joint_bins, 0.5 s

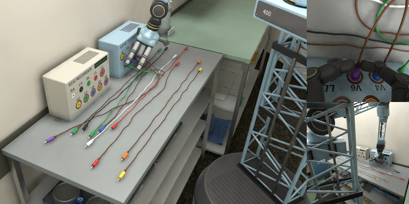R joints 76 66 12 104 -37 -1 -76, 384 -586 44, 26 -13 -96, 73 67 11, 7, tips 0 -17 158, 30 125 157, 0 13 161, -30 125 157. Torso joints 756. Base. Camera 1052 678 790, -42 -70 -57, -87 49 4

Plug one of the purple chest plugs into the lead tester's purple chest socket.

128 128 128 128 128 128 128 0 128 147 117 128 118 136 128 104 108 128 118 136 128 128 128 128
